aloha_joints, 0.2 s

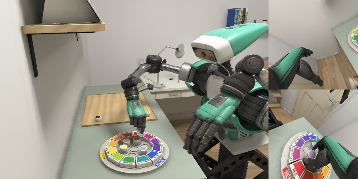R joints 116 39 -103 103 126 -57 -48, 451 -8 87, 0 -1 -100, -18 98 -1, 17, tips 15 24 124, 15 66 125, 7 45 63, -10 43 56, -22 42 51. L joints 123 106 -65 135 92 -100 43, 336 386 255, 0 0 -100, -96 -29 0, 96, tips 15 12 123, 21 -106 124, 4 -106 125, -13 -107 122, -28 -104 102. Torso joints 185. Base. Camera 586 853 570, -12 -94 -32, -99 14 -2
[2.155, 1.851, -1.142, 2.355, 1.603, -1.748, 0.743, 1.00, 0.015, 0.012, 0.123, 0.021, -0.106, 0.124, 0.004, -0.106, 0.125, -0.013, -0.107, 0.122, -0.028, -0.104, 0.102, 2.017, 0.682, -1.790, 1.795, 2.202, -0.991, -0.830, 0.18, 0.015, 0.024, 0.124, 0.015, 0.066, 0.125, 0.007, 0.045, 0.063, -0.010, 0.043, 0.056, -0.022, 0.042, 0.051, 0.185, 0.000, 0.000, 0.000]

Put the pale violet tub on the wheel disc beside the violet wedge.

[2.156, 1.849, -1.142, 2.354, 1.604, -1.749, 0.745, 1.00, 0.015, 0.012, 0.123, 0.021, -0.106, 0.124, 0.004, -0.106, 0.125, -0.013, -0.107, 0.122, -0.028, -0.104, 0.102, 2.017, 0.611, -1.812, 1.806, 2.181, -0.919, -0.771, 0.02, 0.016, 0.044, 0.119, 0.018, 0.048, 0.120, 0.007, 0.045, 0.063, -0.011, 0.043, 0.055, -0.021, 0.041, 0.051, 0.185, 0.000, 0.000, 0.000]
